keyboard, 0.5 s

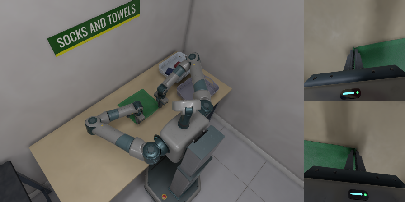R 90 1472 983, -4 100 5, 66 6 -75, 8. L -100 1472 818, -4 100 5, -65 -6 75, 5. Base. Camera 1487, 1 82 58, 100 -1 0

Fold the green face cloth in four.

R> a18 r47 w19 k3 l2 x1 L> a17 r46 w20 k2 l2
